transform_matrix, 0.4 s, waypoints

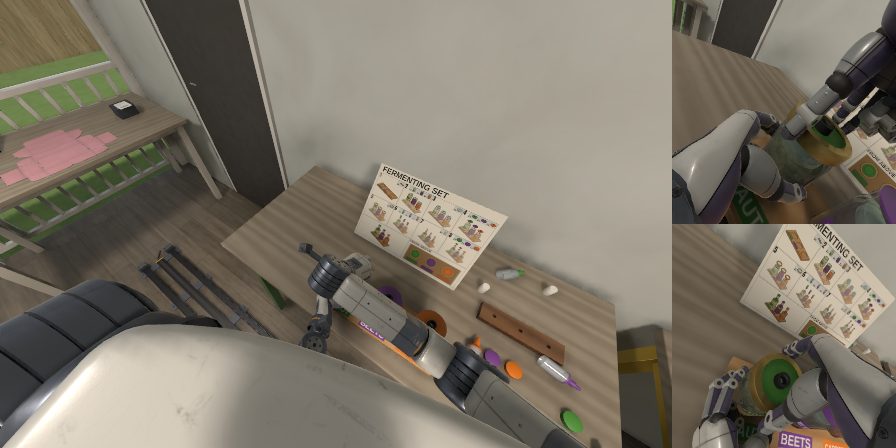R 407 83 135, 0 1 -100, 92 -40 0, 96, tips 15 -11 124, 24 102 126, 6 104 125, -10 42 58, -22 41 52. L 400 90 63, 75 -57 -34, -61 -80 0, 78, tips 15 0 125, 24 -93 126, 6 -93 125, -10 -43 56, -22 -42 51. Base. Head 20 52. Camera 120 26 768, 57 21 -79, 35 -94 0
right matrix: 0.396 0.918 0.003 0.407 0.918 -0.396 0.008 0.083 0.009 0.000 -1.000 0.135; gripper: 0.096; thumb: 0.015 -0.011 0.124; index: 0.024 0.102 0.126; middle: 0.006 0.104 0.125; ring: -0.010 0.042 0.058; little: -0.022 0.041 0.052
left matrix: 0.270 -0.605 0.749 0.400 -0.210 -0.796 -0.568 0.090 0.940 -0.004 -0.342 0.063; gripper: 0.078; thumb: 0.015 0.000 0.125; index: 0.024 -0.093 0.126; middle: 0.006 -0.093 0.125; ring: -0.010 -0.043 0.056; little: -0.022 -0.042 0.051
base: 0.000 0.000 0.000
head: 0.353 0.913

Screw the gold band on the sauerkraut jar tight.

right matrix: -0.048 0.999 0.007 0.407 0.999 0.048 0.011 0.083 0.011 0.007 -1.000 0.134; thumb: 0.015 -0.012 0.123; index: 0.024 0.105 0.125; middle: 0.006 0.106 0.125; ring: -0.010 0.039 0.065; little: -0.021 0.040 0.059
left matrix: 0.271 -0.605 0.749 0.400 -0.208 -0.796 -0.568 0.090 0.940 -0.002 -0.341 0.063; gripper: 0.063; thumb: 0.017 -0.033 0.123; index: 0.023 -0.077 0.126; middle: 0.006 -0.076 0.123; ring: -0.010 -0.044 0.056; little: -0.021 -0.042 0.051
